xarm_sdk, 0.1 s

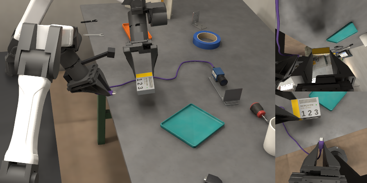R 338 107 884, 52 -9 -85, -38 -91 -14, 14. L 462 147 912, -1 -72 -69, 96 -19 18, 54. Camera 128 -989 1716, 22 77 -59, 97 -23 6
right.set_servo_cartesian([338.1, 106.7, 884.4, -170.9, -30.5, -27.5])
right.set_gripper_position(163)
left.set_servo_cartesian([462.4, 147.4, 912.0, 165.5, 44.2, 68.5])
left.set_gripper_position(613)

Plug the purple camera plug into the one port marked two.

right.set_servo_cartesian([346.7, 113.8, 887.8, -170.8, -32.2, -22.0])
right.set_gripper_position(106)
left.set_servo_cartesian([440.8, 142.1, 910.6, 166.1, 44.2, 69.0])
left.set_gripper_position(500)
